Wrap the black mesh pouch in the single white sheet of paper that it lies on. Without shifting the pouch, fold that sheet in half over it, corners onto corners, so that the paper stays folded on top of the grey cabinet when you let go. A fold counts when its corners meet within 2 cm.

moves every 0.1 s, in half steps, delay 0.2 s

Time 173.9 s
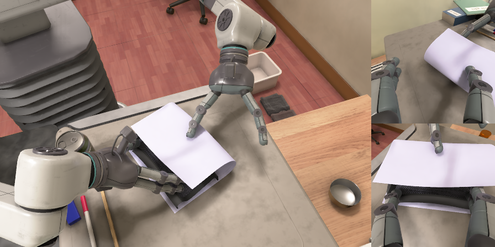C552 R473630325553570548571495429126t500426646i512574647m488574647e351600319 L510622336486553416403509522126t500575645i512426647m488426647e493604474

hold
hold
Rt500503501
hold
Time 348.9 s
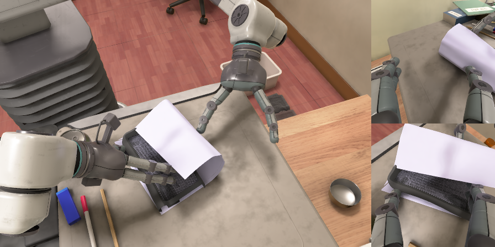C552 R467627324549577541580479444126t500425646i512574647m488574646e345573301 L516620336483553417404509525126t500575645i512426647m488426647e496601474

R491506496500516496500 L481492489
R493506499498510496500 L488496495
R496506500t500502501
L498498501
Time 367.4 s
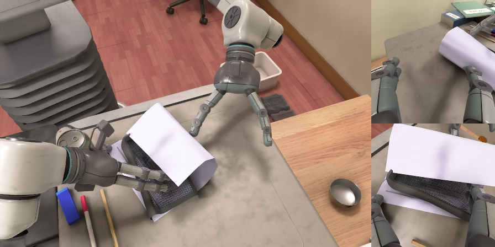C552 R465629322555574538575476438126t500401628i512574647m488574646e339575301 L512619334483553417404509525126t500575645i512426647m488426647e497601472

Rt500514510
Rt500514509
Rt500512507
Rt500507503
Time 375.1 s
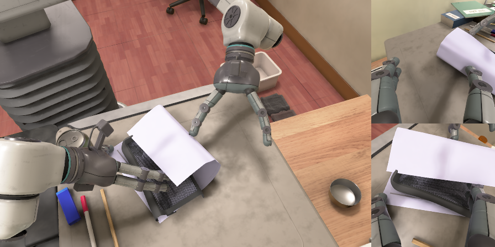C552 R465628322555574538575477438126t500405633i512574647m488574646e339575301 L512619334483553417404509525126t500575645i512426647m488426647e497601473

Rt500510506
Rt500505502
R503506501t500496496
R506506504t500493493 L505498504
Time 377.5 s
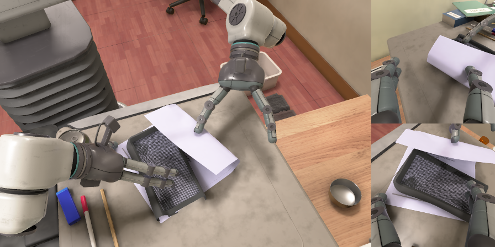C552 R467628324553575539576478438126t500404632i512574647m488574646e342575301 L514619336483553417404509525126t500575645i512426647m488426647e497600474

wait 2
R501486497t500512509
R501476493502502499500t500520513
R492476484508510494500
R477490478516520492500
R471498474521526489500
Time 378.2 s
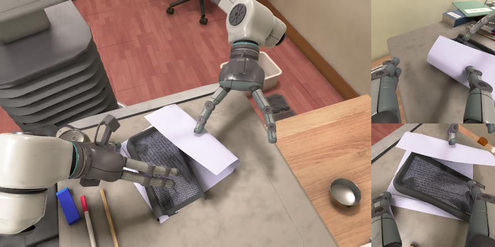C552 R468626323554575539575478438126t500414639i512574647m488574646e342574301 L514619336483553417404509525126t500575645i512426647m488426647e497600474

R473496473522526486500
R477502481519528488500
R478508487514530488500
R479510490512530487500
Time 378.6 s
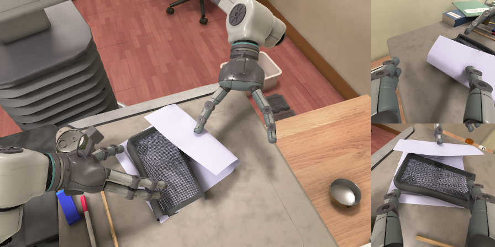C552 R465625319563567539565481426126t500425645i512574647m488574646e332579302 L514619336483553417404509525126t500575645i512426647m488426647e497600474

R479512490512528489500
R487512493510516493500
R496512497
R503512501501500497500
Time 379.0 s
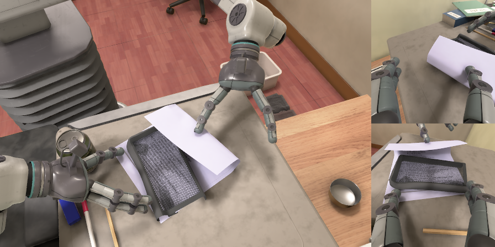C552 R461627316576557531547485413126t500425646i512574647m488574646e322583304 L515619336483553417404509525126t500575645i512426647m488426647e497601474

R502514504501498497500
hold
R496506502
hold
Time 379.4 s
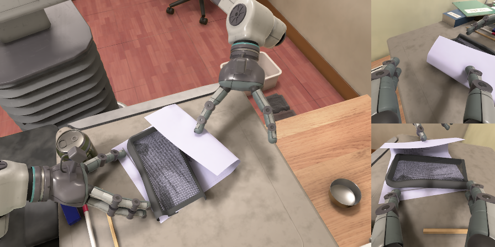C552 R461629315579554530543487411126t500424645i512574647m488574646e321586306 L515619336483553417404509525126t500575645i512426647m488426647e497601474

hold
R501506502500494500500
R504508503504488498500
R505508504502486499500
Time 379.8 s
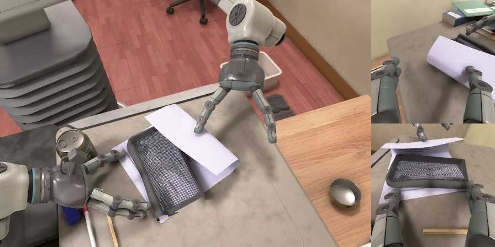C552 R461630315579553531543488411126t500425646i512574647m488574646e321587306 L514619336483553417404509525126t500575645i512426647m488426647e497601474

R503504505500488500500
R503504505497490499500
R503502505497490499500
R502502504496490500500
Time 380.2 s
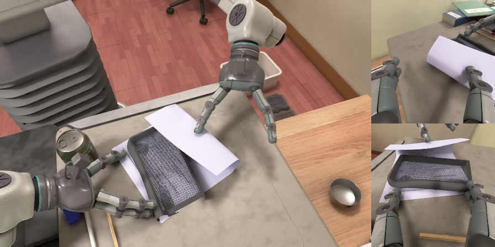C552 R462630315576552539550492414126t500425646i512574647m488574646e325589307 L514619336483553417404509525126t500575645i512426647m488426647e497601474

R502502504496490500500
R502502504496490497500
R502504504497492499500
hold
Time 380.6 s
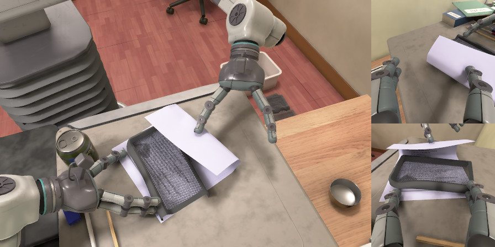C552 R463630316573552544556491417126t500425646i512574647m488574646e327589307 L514619336483553417404509525126t500575645i512426647m488426647e497601474

hold
hold
Rt500500499
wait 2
R496502502
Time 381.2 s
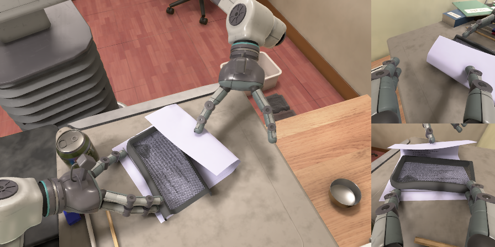C552 R464630316572552546557492419126t500425645i512574647m488574646e329590307 L514619336483553417404509525126t500575645i512426647m488426647e497601474

hold
Rt500500501
hold
hold
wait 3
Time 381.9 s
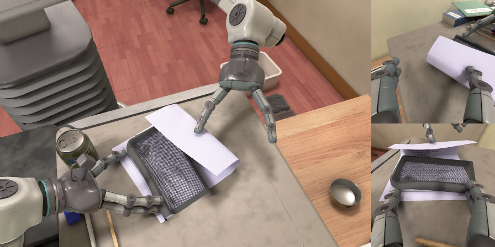C552 R464630316572552545557492419126t500425646i512574647m488574646e329590307 L514619336483553417404509525126t500575645i512426647m488426647e497601474

hold
hold
hold
hold
hold
hold
hold
Rt500499500
hold
hold
hold
hold
hold
hold
hold
Rt500499499
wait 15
Rt500500501
hold
hold
hold
Rt500500499
hold
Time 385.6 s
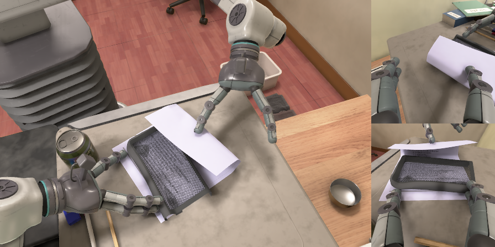C552 R463630316572552546557492419126t500425646i512574647m488574646e329590307 L514619336483553417404509525126t500575645i512426647m488426647e497601474

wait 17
Rt500500501
hold
hold
hold
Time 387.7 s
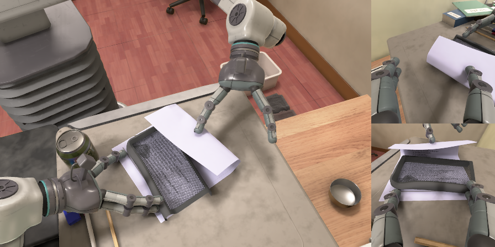C552 R464630316572552546557492419126t500425645i512574647m488574646e329590307 L514619336483553417404509525126t500575645i512426647m488426647e497601474

hold
Rt500500499
hold
hold
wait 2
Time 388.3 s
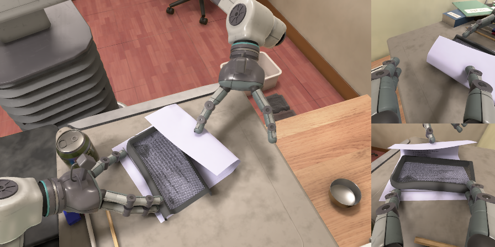C552 R463630316572552546558492419126t500425646i512574647m488574646e329590307 L514619336483553417404509525126t500575645i512426647m488426647e497601474

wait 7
Rt500501501
hold
hold
hold
hold
hold
hold
R496502502496498497500
hold
hold
hold
Rt500500499
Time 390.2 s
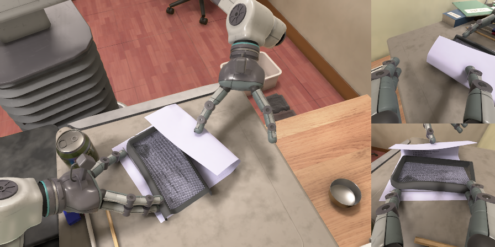C552 R463630316572552546558491419126t500425646i512574647m488574646e329590308 L514619336483553417404509525126t500575645i512426647m488426647e497601474

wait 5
Rt500500501
hold
hold
hold
hold
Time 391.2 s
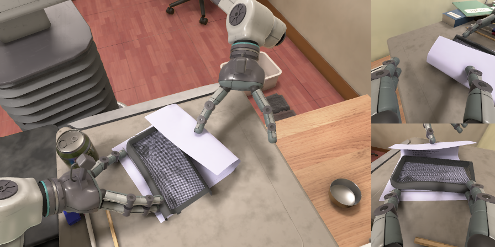C552 R463630316572552546558491419126t500425645i512574647m488574646e329590308 L514619336483553417404509525126t500575645i512426647m488426647e497601474

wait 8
Rt500500499
hold
hold
hold
hold
hold
Rt500500501
hold
hold
hold
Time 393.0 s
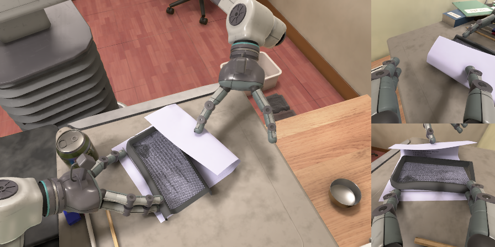C552 R463630316572552546558491419126t500425645i512574647m488574646e329590308 L514619336483553417404509525126t500575645i512426647m488426647e497601474

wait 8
Rt500500499
hold
hold
hold
hold
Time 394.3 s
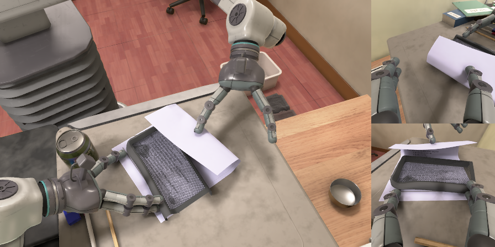C552 R463630316572552546558491419126t500425645i512574647m488574646e329590308 L514619336483553417404509525126t500575645i512426647m488426647e497601474

hold
Rt500500501
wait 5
R499502503496496500500 L503490501
L513486503500498500500
R500502504495494503500 L530492505
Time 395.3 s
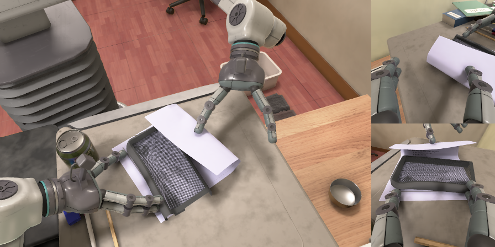C552 R463630316572552546558491419126t500425646i512574647m488574646e329590308 L514619336483553417404509525126t500575645i512426647m488426647e497601474

L541506510
R496502502496500500500 L546518510
R494504501497504499500 L540526509
R494504501498504501500 L526522502
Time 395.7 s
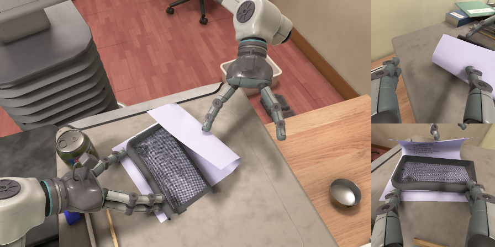C552 R464630317570554547560491421126t500425646i512574647m488574646e331589307 L520619337484553417403509525126t500575645i512426647m488426647e498600473

R494506501501502502500 L513514500
Rt500500499 L507508496
L506508499
R499502507 L505506504
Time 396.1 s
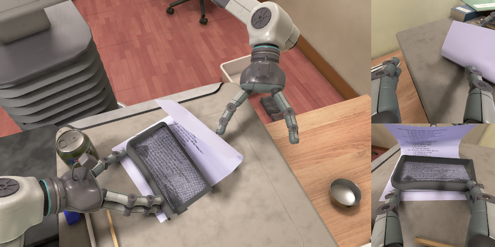C552 R464630316571554546558492419126t500425646i512574647m488574646e330589307 L526624337483553417403508525126t500575645i512426647m488426647e497601471

R500502513 L501502511
R501502520 L501500515
R501502520 L501498515
R501502520t500500501 L501498515
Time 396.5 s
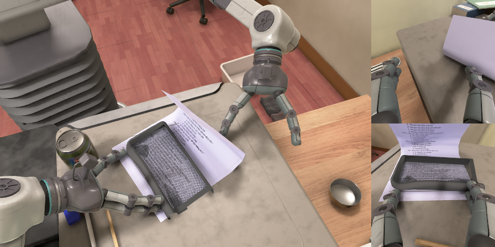C552 R464631317571554546558493419126t500425645i512574647m488574646e330589307 L528626338484553417403508525126t500575645i512426647m488426647e497602471

R503502519 L501500515
R503502519t500501501 L503498514
R501502520 L502498513
R500502513e504496498 L500498509
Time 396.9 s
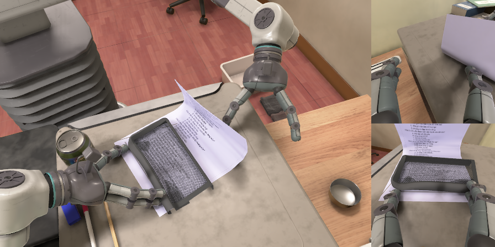C552 R464631320571554546558493419126t500424645i512574647m488574646e330589307 L528626341484553417403509524126t500575645i512426647m488426647e496601474

hold
hold
hold
hold
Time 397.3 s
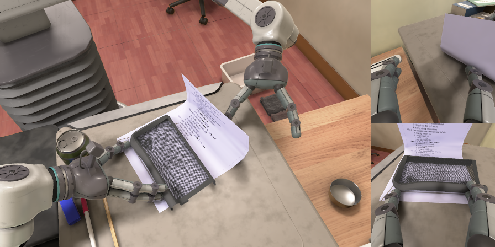C552 R465631323571554546558493419126t500425645i512574647m488574646e331588307 L529626343484553417403509524126t500575645i512426647m488426647e495601475

hold
hold
hold
Rt500502501
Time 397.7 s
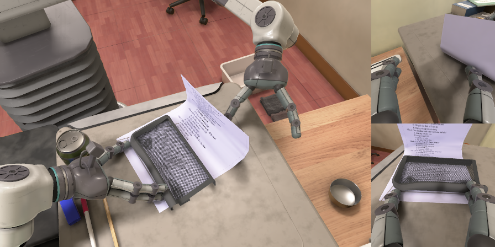C552 R465631323570554546558493419126t500425645i512574647m488574646e331588307 L529626343484553417403509524126t500575645i512426647m488426647e496601475

hold
hold
hold
hold
hold
hold
hold
hold
hold
Rt500502500
hold
hold
hold
hold
hold
Rt500503501
hold
Rt500503502
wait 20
Rt500502500
hold
hold
Rt500502501
hold
hold
hold
hold
hold
hold
Rt500503501
hold
Rt500503502
Rt500504502
hold
hold
hold
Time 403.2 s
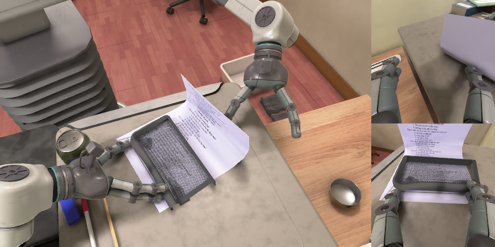C552 R465631323570554546558493419126t500425646i512574647m488574646e331588307 L529626343484553417403509524126t500575645i512426647m488426647e496601475

hold
hold
Rt500503501
hold
hold
hold
Rt500503501
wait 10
Rt500504502
hold
hold
hold
hold
Rt500503501
hold
hold
hold
Rt500502501
hold
hold
hold
Rt500502500
hold
hold
Rt500502501
hold
hold
hold
hold
Rt500503501
hold
hold
hold
hold
Rt500503502
Rt500504502
hold
hold
hold
Rt500503501
hold
hold
hold
Rt500502501
hold
hold
hold
hold
Rt500502500
hold
hold
Rt500502501
hold
hold
hold
Rt500503501
hold
hold
hold
Rt500503502
Rt500504502
hold
hold
hold
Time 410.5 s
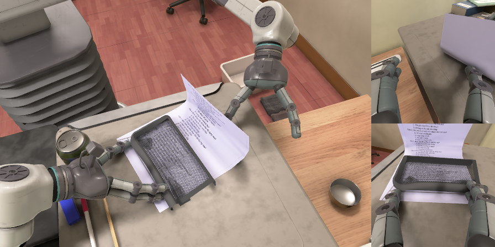C552 R465631323570554547558494419126t500425646i512574647m488574646e331588307 L529626343484553417403509524126t500575645i512426647m488426647e496601475

hold
Rt500503501
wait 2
R496498502496500500500 L495502503500504500500
R496490500496500502500t500502501 L492510506500510500500
R494488496495502503500 L489510505500510500500
R491490496495506503500 L490506503
R490502498496506502500t500498499 L492504502
R494510501 L494502501
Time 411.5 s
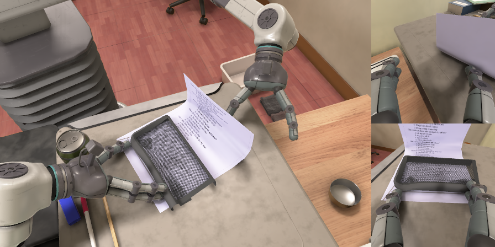C552 R465630323570555546558493419126t500427646i512574647m488574646e331587306 L528628343480553418404508528126t500575645i512426647m488426647e495602474

R496512502 L493500499
R496508502501500502500 L489498497
Rt500499499 L486498494
L485496492
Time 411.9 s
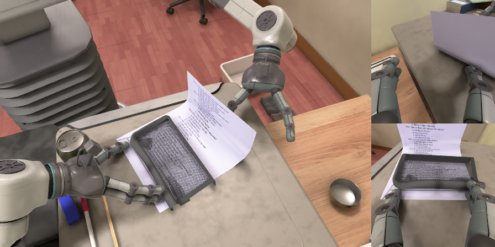C552 R464630322571556543556493417126t500426646i512574647m488574646e329586306 L527629343479553418405509530126t500575645i512426647m488426647e495602474

Rt500498499 L485492492
L482488491
Rm500499501 L481486489
L481486489
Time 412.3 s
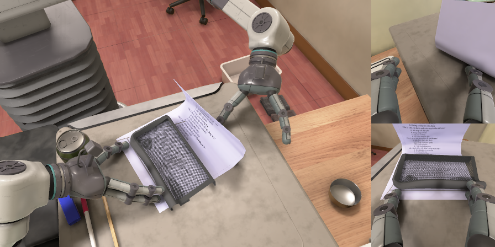C552 R464631322570557543556494417126t500426645i512574647m488575646e330586306 L524629342479553418405508529126t500575645i512426647m488426647e495603474

Rt500498500 L479488490
L478492489
L483494493
Rt500498499 L492496497
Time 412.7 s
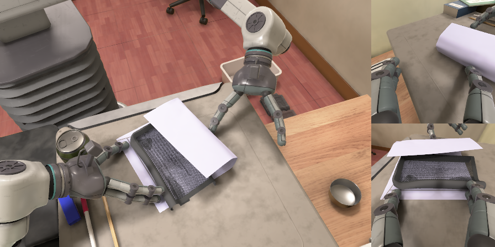C552 R464631322570557543555494417126t500426646i512574647m488574647e329586306 L521627340479553418405509529126t500575645i512426647m488426647e495602474

hold
hold
Rt500497499m500499500
hold
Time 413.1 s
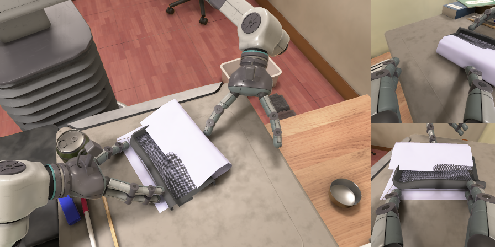C552 R464631322570557543556494417126t500425646i512574647m488574647e329586306 L519627339479553418405508529126t500575645i512426647m488426647e495602473

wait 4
L505496504
L512498510
L518500513
Rm500500499 L518504513
Rt500498498 L517506511
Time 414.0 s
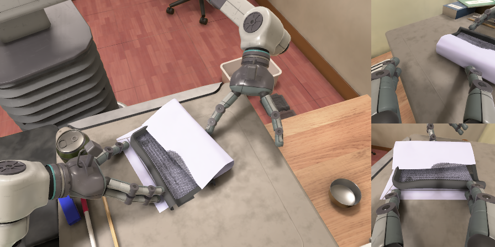C552 R464631322570557543555494417126t500425646i512574647m488574647e329586306 L520627339479553418405509530126t500575645i512426647m488426647e495602474

Rt500499498 L515508512
Rm500501500 L520506512
L522502509
Rt500499500m500500501 L527498495
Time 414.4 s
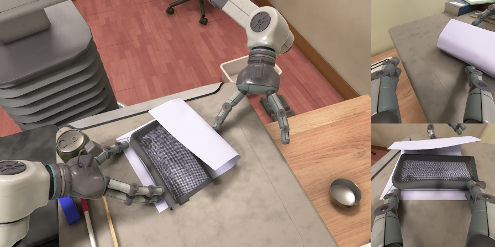C552 R464631322570557543556494417126t500424645i512574647m488574646e330586306 L524629342479553418405508530126t500575645i512426647m488426647e495602474

L527498482
L525496474
Rt500499500 L519496475
L510496484
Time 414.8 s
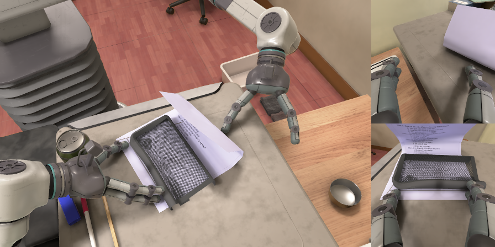C552 R464631322570557543556494417126t500424645i512574647m488574646e329586306 L530629341479553418405508530126t500575645i512426647m488426647e496602471

hold
Rt500500501
hold
hold
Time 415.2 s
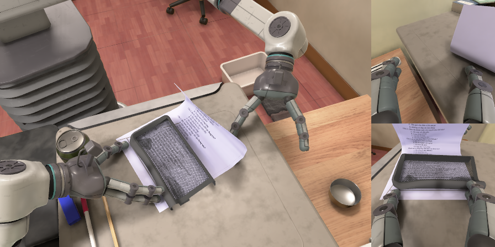C552 R464631322570557543555494417126t500424645i512574647m488574647e329586306 L533629337479553418405508530126t500575645i512426647m488426647e498602467

hold
hold
R498506501497500499500
hold
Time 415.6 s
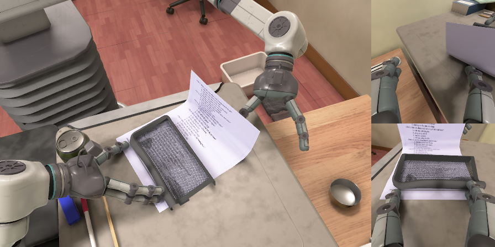C552 R464631322570557543556494417126t500425646i512574647m488574647e329586306 L533629338479553418405508530126t500575645i512426647m488426647e498602467

hold
hold
Rt500501499
hold
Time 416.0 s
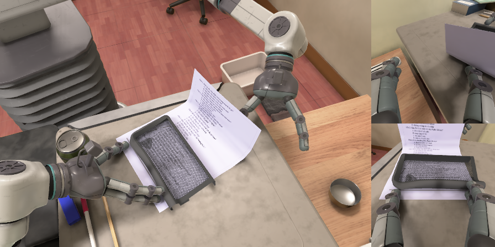C552 R464631322570557543556494417126t500424646i512574647m488574647e329586306 L533629338479553418405508530126t500575645i512426647m488426647e498602467

hold
hold
Rt500502501
hold
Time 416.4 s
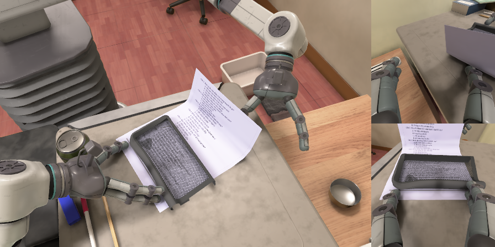C552 R464631322570557543556494417126t500424644i512574647m488574647e329586306 L533629338479553418405508530126t500575645i512426647m488426647e498602467

hold
Rt500502502
hold
Rt500503502
